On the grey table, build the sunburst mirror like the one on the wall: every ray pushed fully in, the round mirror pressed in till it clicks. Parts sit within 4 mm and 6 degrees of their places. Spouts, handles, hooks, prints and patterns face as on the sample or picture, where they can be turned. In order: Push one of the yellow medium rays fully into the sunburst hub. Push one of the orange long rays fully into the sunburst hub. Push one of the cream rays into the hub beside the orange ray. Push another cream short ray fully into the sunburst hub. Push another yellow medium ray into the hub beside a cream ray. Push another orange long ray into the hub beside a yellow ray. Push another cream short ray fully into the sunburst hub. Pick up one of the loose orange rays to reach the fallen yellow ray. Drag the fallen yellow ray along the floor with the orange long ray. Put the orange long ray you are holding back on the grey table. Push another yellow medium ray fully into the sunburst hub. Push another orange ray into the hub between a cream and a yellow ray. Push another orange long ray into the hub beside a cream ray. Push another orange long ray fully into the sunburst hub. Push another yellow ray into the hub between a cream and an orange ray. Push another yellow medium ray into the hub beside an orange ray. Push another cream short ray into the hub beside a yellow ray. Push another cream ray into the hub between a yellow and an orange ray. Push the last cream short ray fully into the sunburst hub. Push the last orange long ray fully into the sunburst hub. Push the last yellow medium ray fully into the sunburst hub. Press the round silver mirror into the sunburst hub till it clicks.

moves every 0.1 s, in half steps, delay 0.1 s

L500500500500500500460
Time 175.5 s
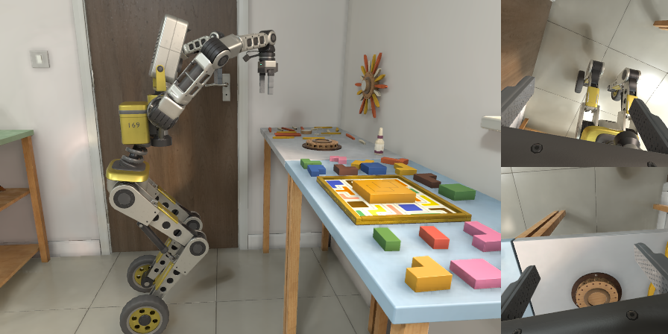C515 R517516628500600500475500597110e470479576 L459509707500600500525500403110e397477735

L501504496500500500460
L499510492500500500460
L497520483500500500460
L496530475500500500460
L496530475500500500488
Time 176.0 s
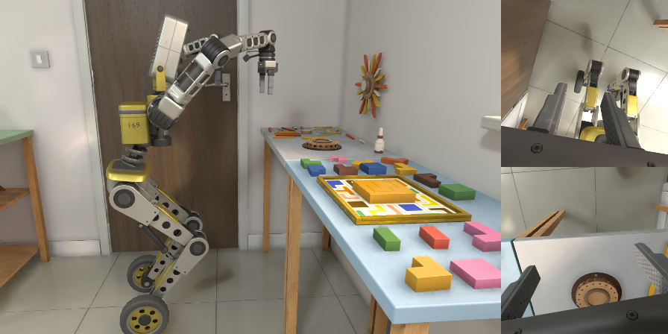C515 R517516628500600500475500597110e470479576 L458512705500600500525500403030e396477736

L497522481
L500512490
hold
L500502500
hold
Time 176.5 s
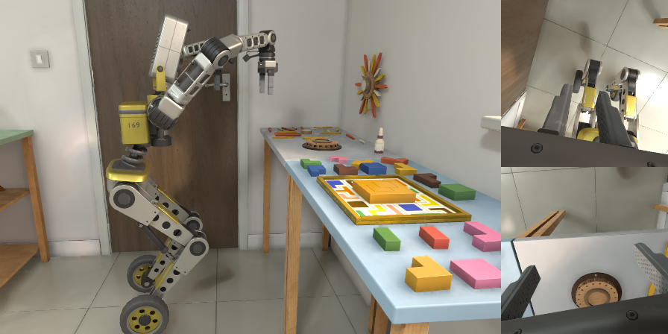C515 R517516628500600500475500597110e470479576 L458516701500600500525500403028e397477735

hold
R500498500 L500496500
R500490500e500490500 L500490500e500490500
R500478500e500478500 L500480500e500478500
R500468500e500468500 L500470500e500468502
R500462500e500462500 L500460500e500462500
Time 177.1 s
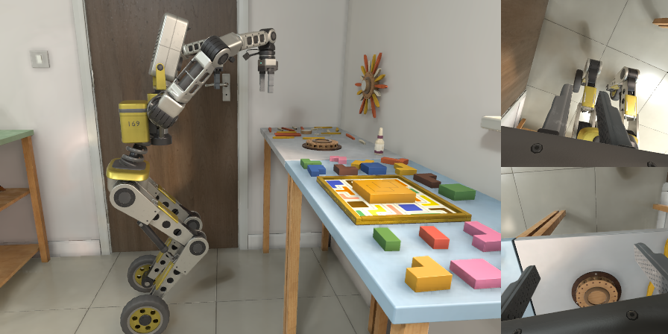C515 R517514628500600500475500597110e470476577 L458514701500600500525500403028e397475735

R500454500e500458502 L500452500e500458498
R500448500e499458504 L500448500e501456496
R500454500e500458502 L500454500e500458498
R500460500e500460500 L500460500e500460500
R500460500e500460500 L500462500e500460500
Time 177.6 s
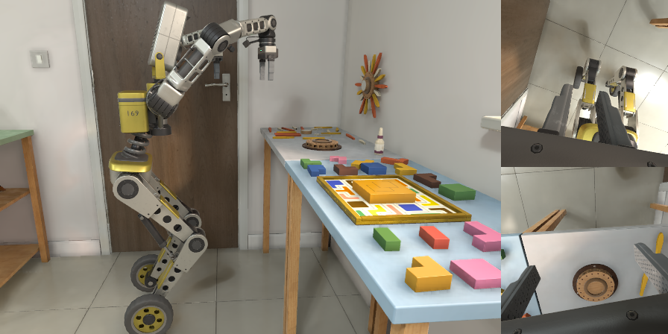C515 R517501628500600500475500597110e470465577 L458501701500600500525500403028e397464735

R500458500e500460500 L500460500e500460500
R500462500e500460500 L498460500e500460500
R500464500e500460498 L500462500e500460500
R500460500e500460500 L500460500e500460500
R500460500e500460500 L500462500e500460500
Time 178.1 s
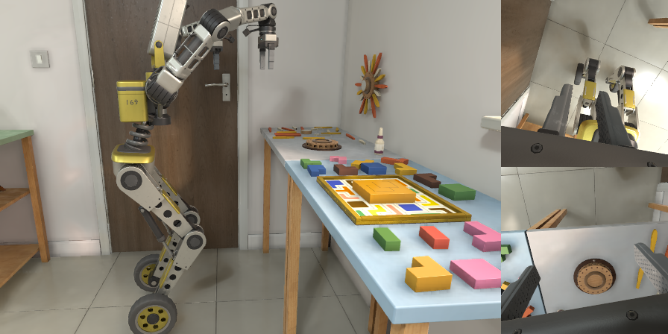C515 R517491628500600500475500597110e470454577 L458491701500600500525500403028e397453735

R500460500e500460500 L500460500e500460500
R500462500e500460500 L500462500e500460500
R500460500e500460500 L500460500e500460500
R500460500e500460500 L500460500e500460500
R500460500e500460500 L500460500e500460500
